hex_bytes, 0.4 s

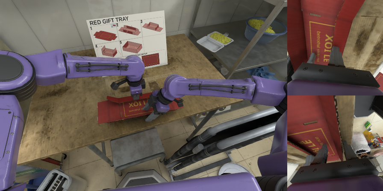R 19 553 298, -49 87 -10, 20 1 -98, 50. L -40 542 387, -1 100 4, -20 -4 98, 0. Base. Head -6 54. Camera 575, 0 81 59, 100 0 0

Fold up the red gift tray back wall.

7F98027FC80A8027FAE3B8017FB800800800800FFF800800800800800
